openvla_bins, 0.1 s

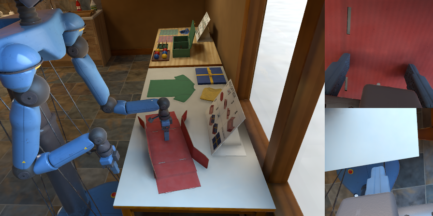R -222 300 1103, 23 81 54, -5 57 -82, 0. L 18 160 1457, 6 83 56, 16 55 -82, 94. Base. Camera 974, -6 -82 -56

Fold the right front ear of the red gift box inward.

128 128 128 128 128 128 0 128 130 129 129 128 127 255 128 128 128
